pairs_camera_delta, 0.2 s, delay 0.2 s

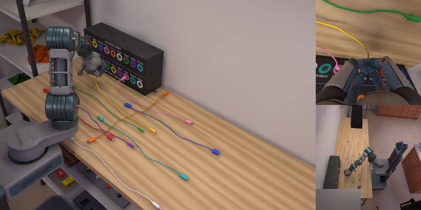R -325 -180 1724, 18 43 88, -30 -83 47, 0, tips 0 -10 160, 14 0 159, 0 6 158, -11 0 158. Base. Camera 1026, 5 -79 -62

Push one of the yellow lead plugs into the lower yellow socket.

position x=+16 y=-8 z=+15 rotation rx=-1.3 ry=+12.8 rz=+9.9 thumb thumb_x=+0 thumb_y=+23 thumb_z=-14 index index_x=-32 index_y=+0 index_z=-20 middle middle_x=+0 middle_y=-28 middle_z=-19 ring ring_x=+28 ring_y=+0 ring_z=-18 | base forward=+0 left=+0 turn_left=+0.0
